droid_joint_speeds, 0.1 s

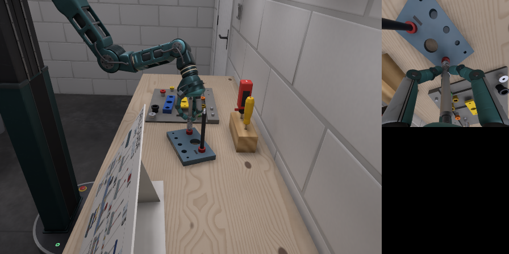R joints 13 26 83 -26 -78 -140, 551 -159 98, 0 0 -100, -57 82 0, 17, tips 0 -16 152, 15 9 152, -15 8 152. Torso joints 791. Base. Camera 499 -1008 547, 6 86 -51, 100 -4 4

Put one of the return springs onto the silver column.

[0.00, 0.00, 0.00, 0.00, 0.00, 0.00, 0.87, 0.000, -0.010, 0.001, 0.000, 0.000, 0.000, 0.000, 0.000, 0.000, 0.000, 0.000, 0.000, 0.00]
